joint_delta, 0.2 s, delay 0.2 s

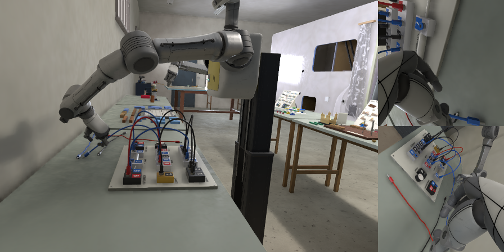R joints -48 67 50 113 -59 79 80, 302 -500 327, 40 -3 -92, 10 100 1, 12, tips 16 30 122, 18 71 124, 7 47 80, -11 43 71. L joints 78 37 -111 59 -34 63 -16, 650 85 96, 25 -63 -74, 90 -13 41, 12, tips 16 -31 122, 18 -71 123, 6 -47 80, -11 -44 71. Torso joints 862. Base. Camera 418 1174 400, -16 -97 -20, -99 15 5

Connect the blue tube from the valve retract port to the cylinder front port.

R504487513464467474533499t500499500i500500500m500500500r500500500 L525395470380416527340501t500500500i500500500m500500500r500500500 B500500500
